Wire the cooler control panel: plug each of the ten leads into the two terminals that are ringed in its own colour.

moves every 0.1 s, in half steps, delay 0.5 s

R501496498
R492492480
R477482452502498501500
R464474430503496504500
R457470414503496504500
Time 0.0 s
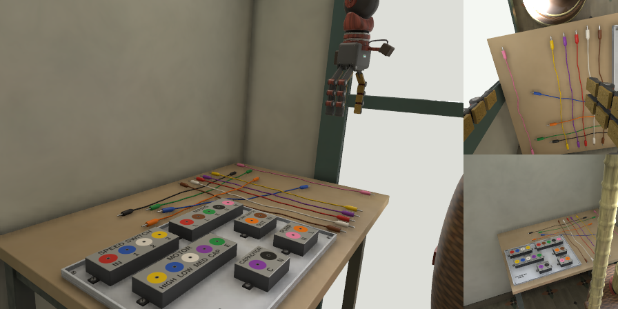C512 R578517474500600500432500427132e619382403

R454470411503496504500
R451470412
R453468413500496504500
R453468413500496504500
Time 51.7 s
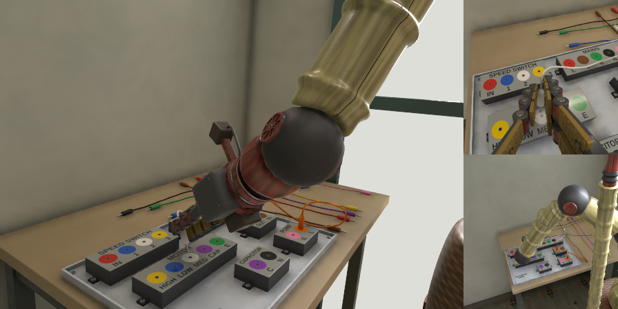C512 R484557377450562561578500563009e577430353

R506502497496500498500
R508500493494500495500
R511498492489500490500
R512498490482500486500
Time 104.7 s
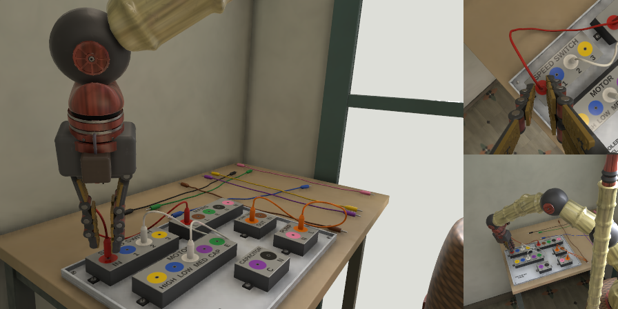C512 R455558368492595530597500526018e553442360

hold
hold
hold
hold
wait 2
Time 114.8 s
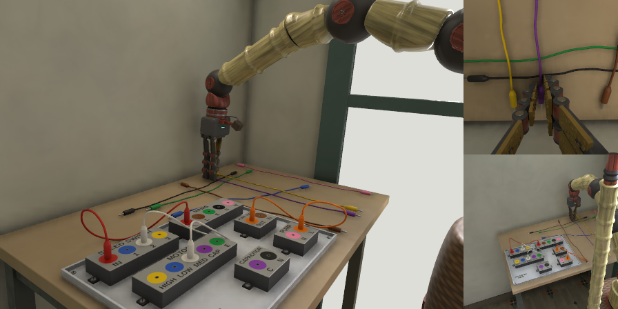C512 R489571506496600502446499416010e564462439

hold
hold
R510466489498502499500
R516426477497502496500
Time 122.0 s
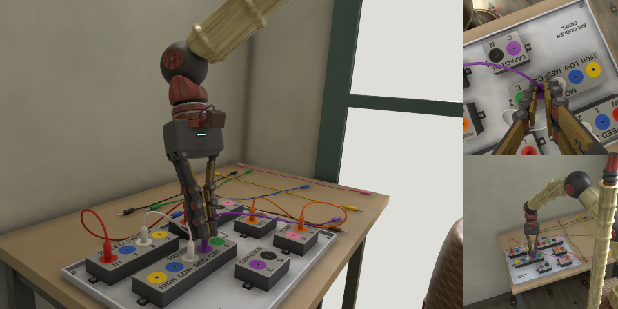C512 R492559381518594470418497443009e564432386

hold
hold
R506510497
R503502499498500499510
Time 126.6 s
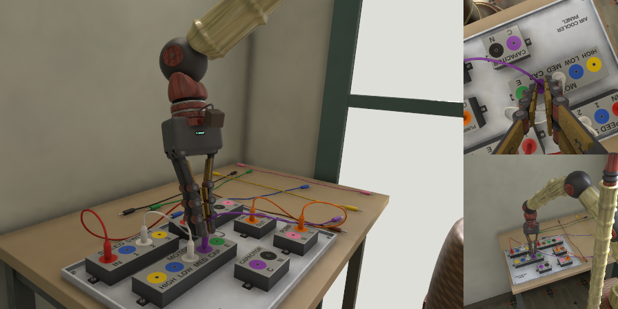C512 R491558382517595474418499443009e564432385

hold
R513520496
hold
hold
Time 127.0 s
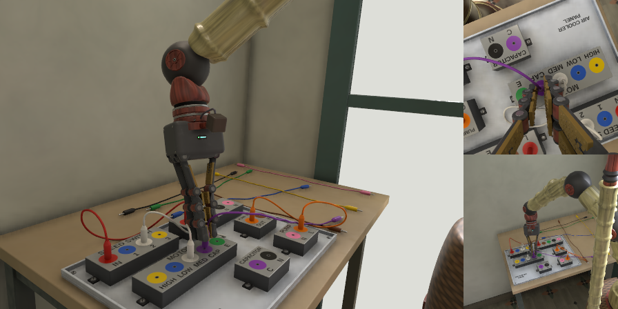C512 R492560382517595474418499443010e564432385

R507508499
R502498501
R500496500
hold
hold
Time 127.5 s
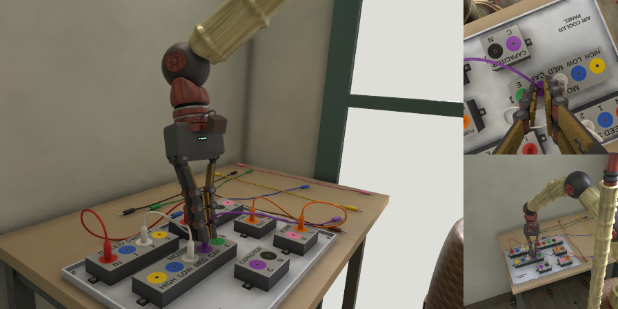C512 R492560382517595475418499443009e564432385

R502494501499500502513
hold
hold
hold
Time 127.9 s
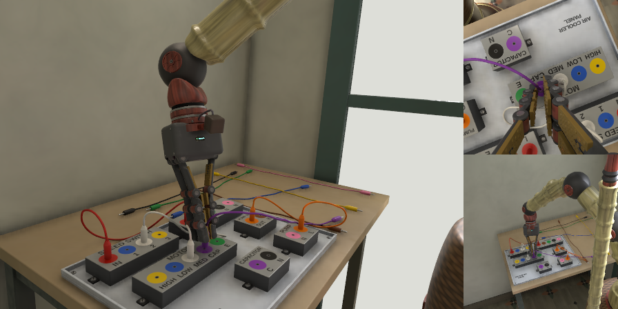C512 R491560382519595475418501442009e563433385

hold
R503498499
hold
hold
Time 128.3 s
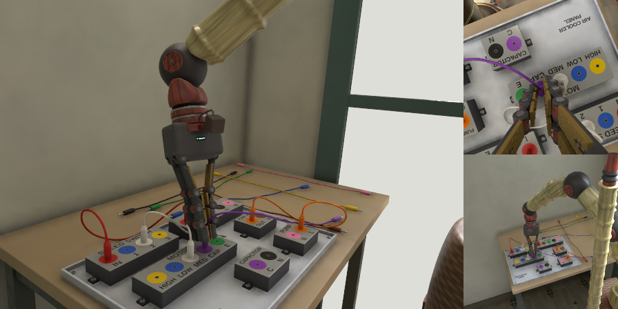C512 R491560382518595474418500442009e563433385

R498496508
R489492521
R486492522
hold
hold
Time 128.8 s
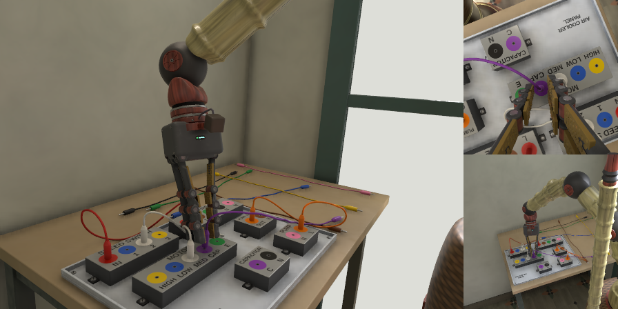C512 R491560382518595474418500442022e563433385

hold
hold
R502496501
R500490504
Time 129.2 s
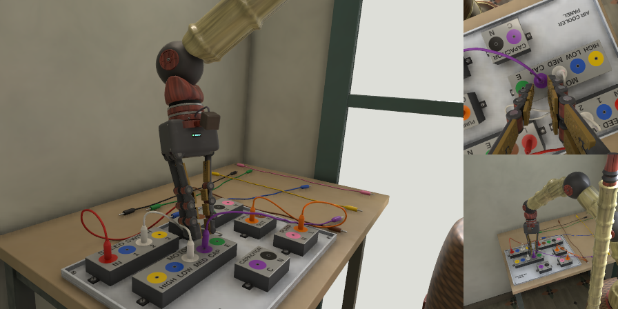C512 R489560385518595474418500442022e562434387

R495460513
R491426522505504503500
R504400527517516511500
R528394528527530517500
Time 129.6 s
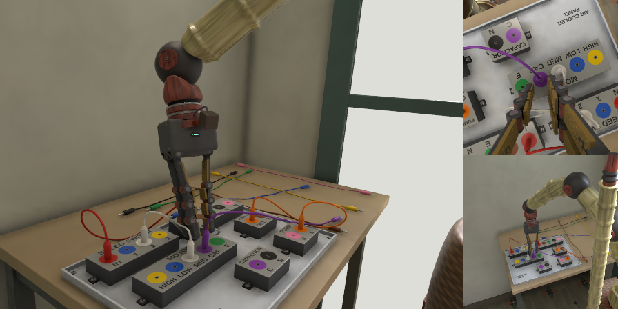C512 R489559385518595474418500442022e562434387

R564414538531546514500
R590446549527558509500
R600476559521564504500
R603488562513566500500
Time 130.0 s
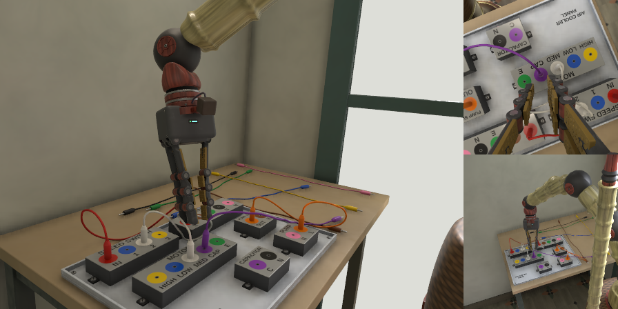C512 R487552388517595475418500443022e564431387

R605498563510566498500
R606498562511566497500
R607498562509566496500
R606500564507566495500
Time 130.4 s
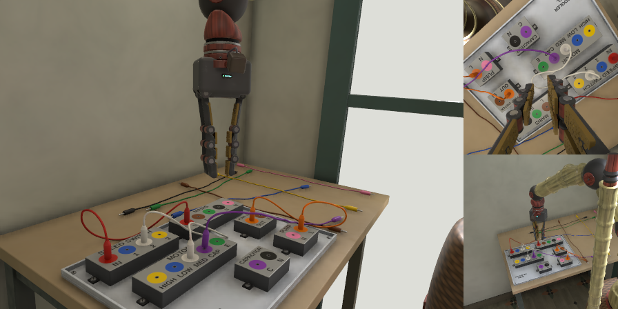C512 R499534396502600493404500473022e588414383

R605506566508566493500
R604514565509564491500
R597532561507560490500
R589552555507556490500
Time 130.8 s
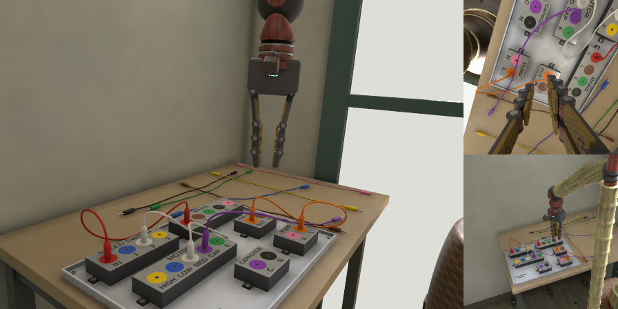C512 R521533410499600501403499523022e606407382

R574570545506546492500
R555578533505534491500
R536570521504522493500
R522552514503512495500
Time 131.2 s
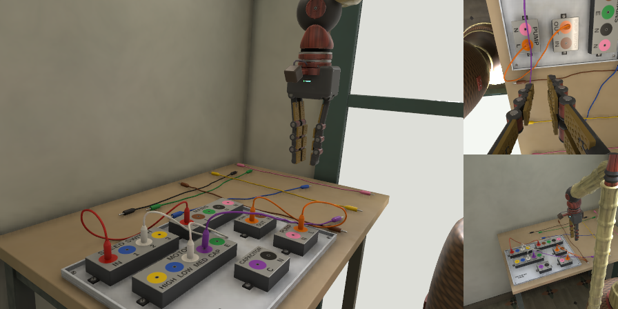C512 R544535424504600505425500566022e618405382

R512528506
R506506501502502501500
hold
hold
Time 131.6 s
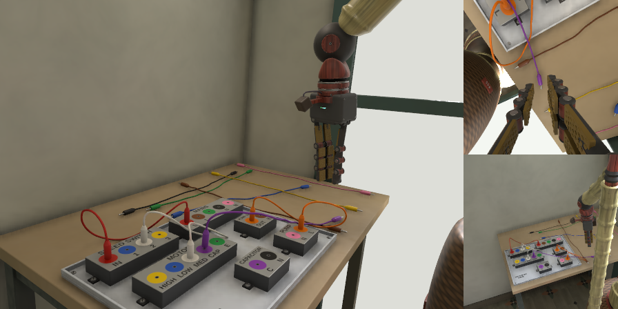C512 R560549434512599506452501588022e614408388

R504514500497492505500
R505532498495486509500
R506540497494484512500
R507538495494482512500
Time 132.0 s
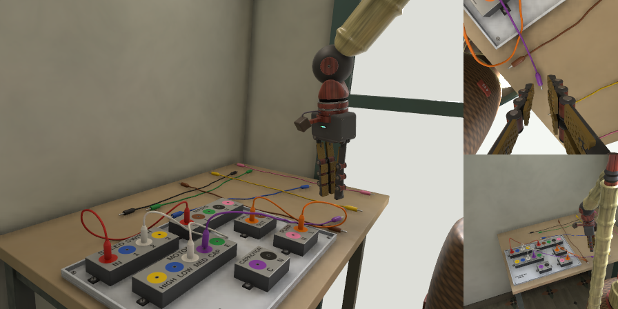C512 R562557435514599506458500591022e610410391

R509538496494482512500
R506538497492486512500
R505532498495492506500
R503524499498496504500
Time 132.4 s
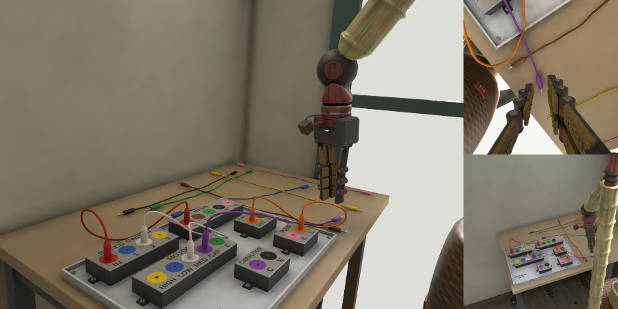C512 R563560435511599505453500588022e610411392

R503512499
R504504497
R504504497500500500478
hold
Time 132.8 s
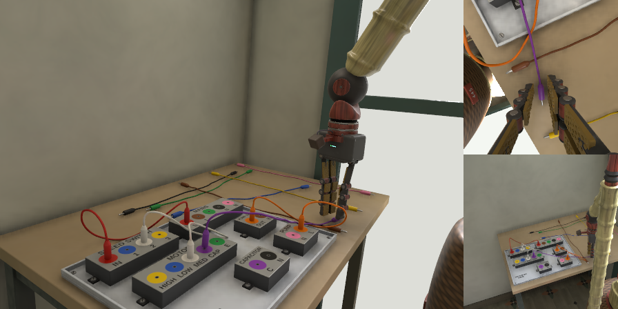C512 R564569434502600500443501582022e608414397

hold
hold
hold
hold
